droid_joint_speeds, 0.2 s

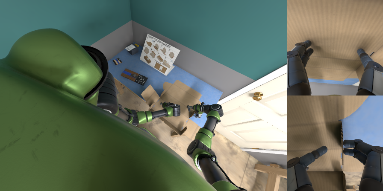R joints 1 17 67 43 -88 87, 553 -148 897, -5 6 -100, -1 -100 -6, 35, tips 0 -27 129, 12 26 131, -12 26 131. L joints -36 2 81 -39 -96 -48, 454 59 869, 28 -2 -96, 0 100 -2, 117, tips 0 68 145, 12 -67 146, -12 -65 147. Torso joints 794. Base. Camera 77 40 1778, 34 28 -90, 64 -77 0

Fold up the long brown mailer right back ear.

[0.03, 0.75, -1.30, -0.17, -0.34, 0.26, 0.78, 0.000, 0.012, 0.000, 0.000, -0.016, 0.000, 0.000, -0.016, 0.000, 0.00, 0.00, 0.00, 0.00, 0.00, 0.00, 0.09, 0.000, 0.000, 0.000, 0.000, 0.000, 0.000, 0.000, 0.000, 0.000, 0.000, 0.000, 0.000, 0.00]
